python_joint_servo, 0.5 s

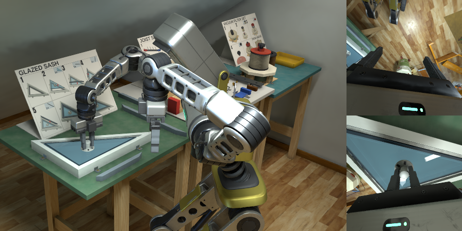R joints 106 35 -112 98 -79 77 114, 459 -154 53, 1 -2 -100, -82 -58 1, 23. L joints 10 128 36 122 -32 101 -133, 229 253 319, 0 0 -100, 0 100 0, 110. Torso joints 269. Base. Camera 290 1282 906, -10 -89 -45, -100 8 6
right.servo_j([1.849, 0.618, -1.948, 1.712, -1.387, 1.347, 1.983])
right.gripper.move(0.023)
left.servo_j([0.179, 2.229, 0.627, 2.121, -0.566, 1.770, -2.317])
left.gripper.move(0.110)
torso.move(0.269)
base.move(0.000, 0.000, 0.000)

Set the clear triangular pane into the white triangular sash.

right.servo_j([1.835, 0.636, -1.946, 1.714, -1.387, 1.328, 1.968])
right.gripper.move(0.000)
